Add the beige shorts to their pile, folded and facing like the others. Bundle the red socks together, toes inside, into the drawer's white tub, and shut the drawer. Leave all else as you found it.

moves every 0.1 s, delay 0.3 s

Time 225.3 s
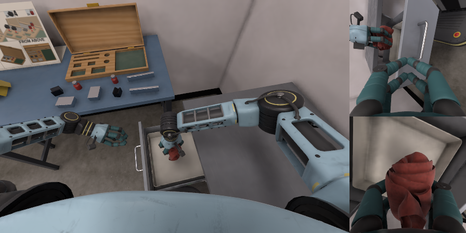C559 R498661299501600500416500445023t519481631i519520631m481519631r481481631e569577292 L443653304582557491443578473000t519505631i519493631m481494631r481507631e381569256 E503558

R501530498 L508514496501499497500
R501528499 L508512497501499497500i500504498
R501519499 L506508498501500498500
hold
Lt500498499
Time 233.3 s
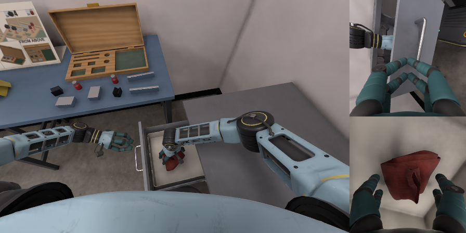C559 R498688299500600500416500445112t519436631i519564631m481564631r481436631e560590286 L447662302587549493451583474000t519505631i519492630m481493630r481506631e384576258 E503558

R501472499
R501471500
R501470499
R501470499
R501470499
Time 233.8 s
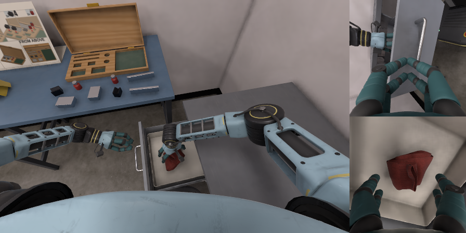C559 R499677299500600501416500445112t519436631i519564631m481564631r481436631e565585289 L447662302587549493451583474000t519505631i519492630m481493630r481506631e384576258 E503558

R502472499
R502474500
R501476500
R501480500e503488504
R501487499e502491503
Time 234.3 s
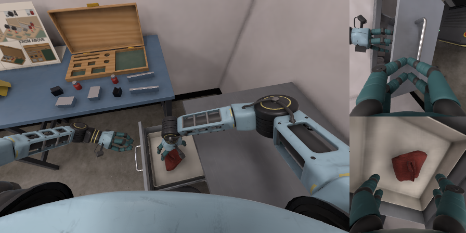C559 R499663299500600500416500445112t519436631i519564631m481564631r481436631e569578292 L447662302587549493451583474000t519505631i519492630m481493630r481506631e384576258 E503558

hold
R501498499
hold
hold
R502489499500501500500 L502500499
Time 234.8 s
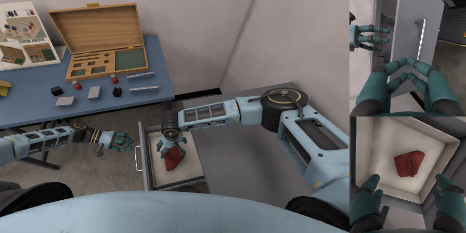C559 R499656299500600500416500445112t519436631i519564631m481564631r481436631e570574293 L447662302587549493451583474000t519505631i519492630m481493630r481506631e384576258 E503558

R503479499
R505470499 L503500499
R507468498500501500500 L504499500e501505498
R509466498500502500500 L504499500e501506497
R510466498 L504499500e501505497
R512468499 L504500500e502504498
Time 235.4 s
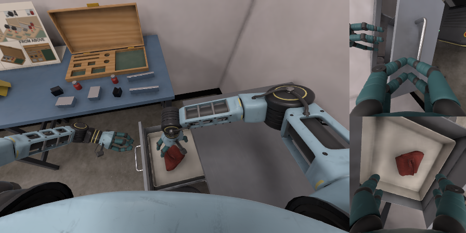C559 R500651299500600500416500446112t519436631i519564631m481564631r481436631e572572294 L448662302587549493451583474000t519505631i519492630m481493630r481506631e384577258 E503558

R514471499499501500500 L504500500e502504499
R516475498499502500500 L504500500r500497499e502505500
R518479498 L505499500e501504499
R521482498500503500500 L505499500e501504498
R524483498500503500500 L504499500
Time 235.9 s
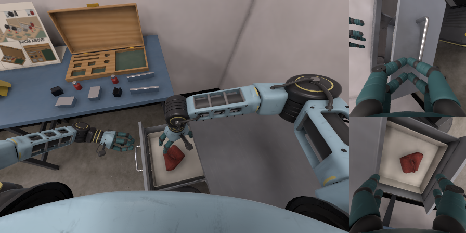C559 R504636299500600500415500448112t519436631i519564631m481564631r481436631e579565294 L449662302587549493451583474000t519505631i519492630m481493630r481506631e384579257 E503558

R527484498500503499500 L504500500
R530485498500503499500 L504500500
R534486498500503499500 L504500500
R536488497499503500500 L504499500
R539489496499503500500 L504499500
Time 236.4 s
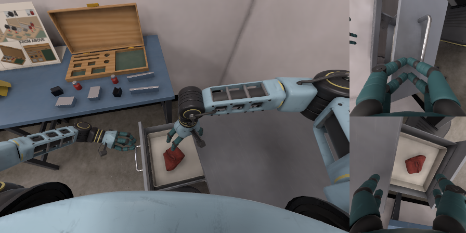C559 R513628298499600500413500451112t519436631i519564631m481564631r481436631e589560292 L451662303587549493451583474000t519505631i519492630m481493630r481507631e385580256 E503558

R540490497500503500500
R542491497500503499500 L503500499
R543492497500503499500e533491470 L503500499
R543494496e531491468 L503499500
R543495497499502499500 L503499500
